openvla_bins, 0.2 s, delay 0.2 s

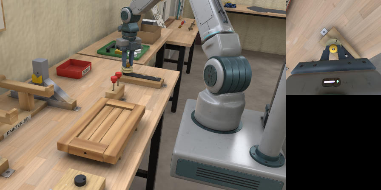R -72 -147 1285, -8 89 44, 81 -20 55, 25. Base. Camera 514, 8 -90 -44

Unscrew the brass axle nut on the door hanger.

128 128 128 127 131 130 93 128 128 128
